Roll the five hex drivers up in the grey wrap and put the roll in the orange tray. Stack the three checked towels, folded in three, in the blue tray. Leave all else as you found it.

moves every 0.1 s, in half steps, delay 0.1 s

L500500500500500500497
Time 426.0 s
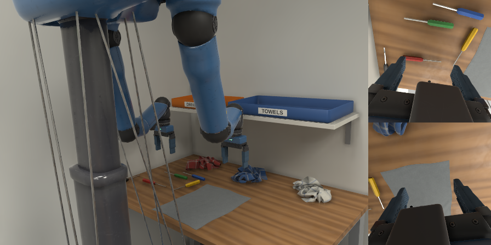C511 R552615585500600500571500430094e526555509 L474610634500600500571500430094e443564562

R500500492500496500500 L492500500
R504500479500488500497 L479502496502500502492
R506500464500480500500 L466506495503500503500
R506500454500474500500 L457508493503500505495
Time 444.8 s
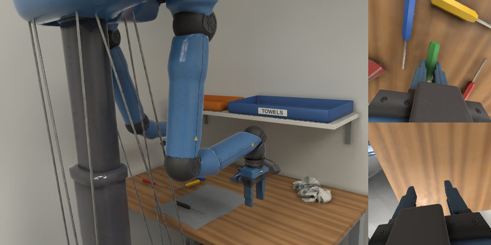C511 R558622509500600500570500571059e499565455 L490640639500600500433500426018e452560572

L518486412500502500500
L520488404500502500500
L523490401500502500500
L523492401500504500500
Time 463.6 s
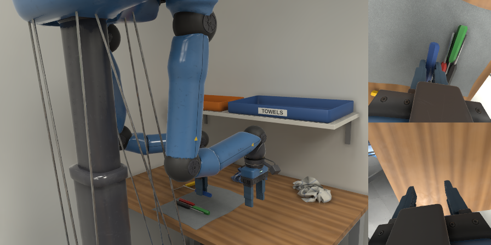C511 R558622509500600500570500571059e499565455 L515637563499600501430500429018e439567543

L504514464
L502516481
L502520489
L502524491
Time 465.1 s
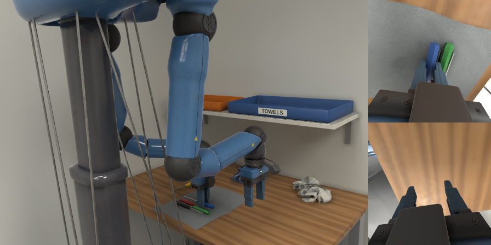C511 R558622509500600500570500571059e499565455 L516645555499600500430499429023e440567543

hold
hold
hold
L500486500
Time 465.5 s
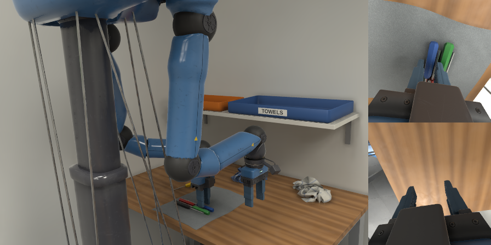C511 R558622509500600500570500571059e499565455 L516645555499600500430499429025e440567543

L500474502500498500503
L497474505500494500500
L496478509500488500504
L495484515500478500500
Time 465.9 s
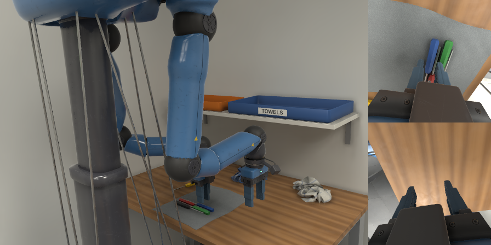C511 R558622509500600500570500571059e499565455 L516640556500600500432500427029e438567543

L493490526500470500500
L492492537500468500500
L491494543500466500500
L490496549500466500500
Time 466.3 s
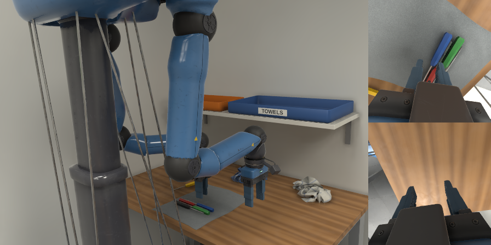C511 R558622509500600500570500571059e499565455 L514638563500600500450500413029e438567543

L490496556502468500504
L488496558502468500500
L489496560500468500500
L489498560500468502500
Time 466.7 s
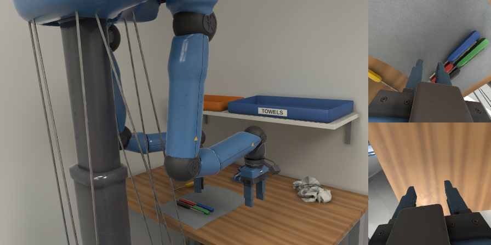C511 R558622509500600500570500571059e499565455 L512637575500600500474500403029e439567544

L488498558500466502505
L489498554500466500500
L489500552502468500500
L491500551502468500500
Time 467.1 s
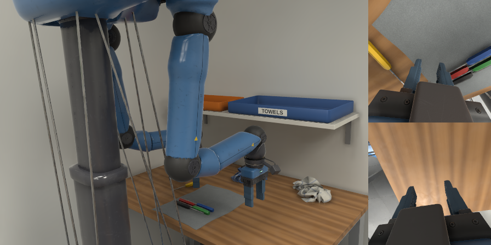C511 R558622509500600500570500571059e499565455 L509637588500600499500499400034e442566547

L490500549500468500500
L490500549500468500500
L491500551502468500500
L491502551500466502500
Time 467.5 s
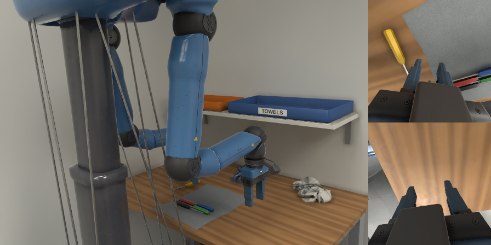C511 R558622509500600500570500571059e499565455 L507637601500600500528500404034e446566551

L490502549500466502503
L490504547500468500500
L491504543500468500500
L492510537502474500500
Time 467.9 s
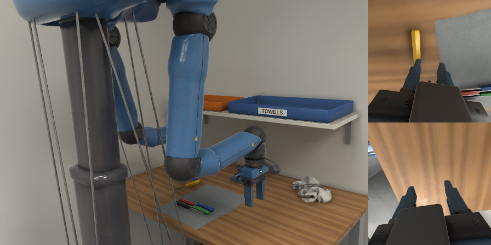C511 R558622509500600500570500571059e499565455 L505638610500600499549499413037e448565555

L493516532502482500500
L493522524500490500500
L497524515
L497516507
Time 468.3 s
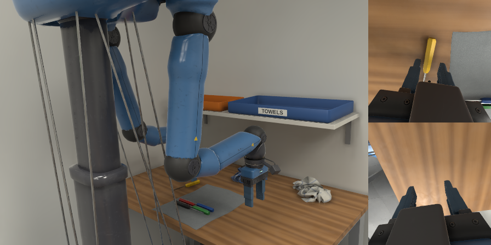C511 R558622509500600500570500571059e499565455 L504642617500600499559499419037e451564560

hold
hold
hold
L500506498
L500512500500500500496
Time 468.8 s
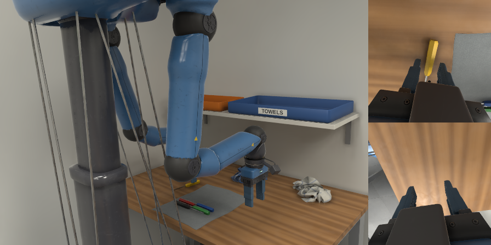C511 R558622509500600500570500571059e499565455 L504643617500600500559500419037e452563561

L500516500
L500520500
L500518500
L500512498
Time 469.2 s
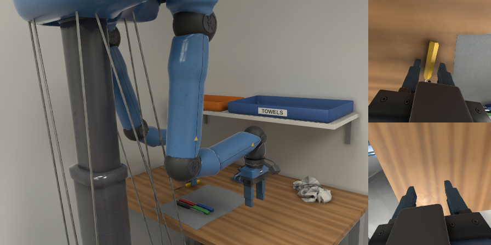C511 R558622509500600500570500571059e499565455 L504647617500600500559500419037e452563562

L500506498
L500502500
hold
hold
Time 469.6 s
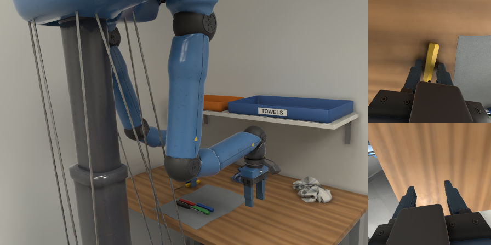C511 R558622509500600500570500571059e499565455 L504649617500600500559500419033e453563562

hold
hold
L500500500500500500467
hold
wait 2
